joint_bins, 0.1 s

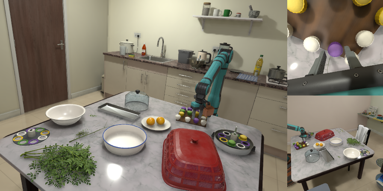R joints -18 -11 127 0 64 -54, 484 140 53, 0 0 -100, -96 30 0, 48. Base. Camera 1602 875 654, -59 -73 -34, -79 60 9

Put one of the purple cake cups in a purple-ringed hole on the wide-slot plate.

128 129 129 128 127 128 111 128 128 128
